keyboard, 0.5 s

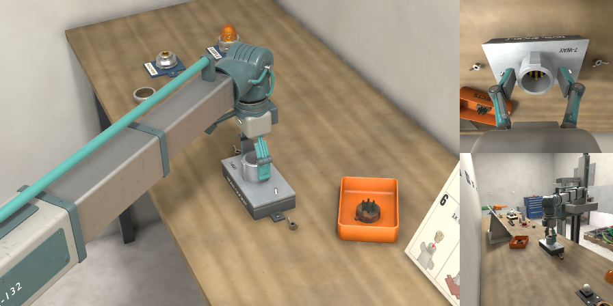R -14 901 1240, 0 100 0, -38 0 93, 70. Base. Camera 971, -4 57 82, 100 7 0

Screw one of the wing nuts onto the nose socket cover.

> d16 r39 s31 q28
